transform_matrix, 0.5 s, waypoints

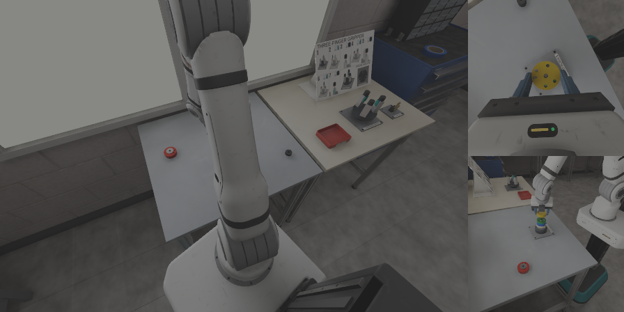R 376 -213 148, -27 -33 -90, -77 63 0, 57. Camera -19 103 755, 46 -38 -80, -64 -77 0
matrix: -0.572 -0.775 -0.269 0.376 -0.700 0.632 -0.331 -0.213 0.427 -0.001 -0.904 0.148; gripper: 0.057

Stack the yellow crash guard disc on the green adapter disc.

matrix: -0.573 -0.775 -0.268 0.375 -0.700 0.632 -0.331 -0.213 0.426 -0.002 -0.905 0.118; gripper: 0.045
